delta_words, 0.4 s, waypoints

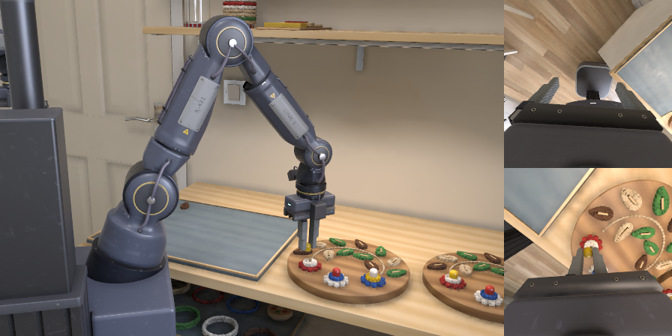R 139 500 1078, -1 100 0, 89 1 46, 17. L -592 291 1270, 0 100 0, 97 0 23, 110. Base. Camera 582, 0 28 96, 100 -2 0

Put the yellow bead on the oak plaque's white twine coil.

R right 9 down 14 near 2 tipaway 0 close 5 L left 1 B500500501
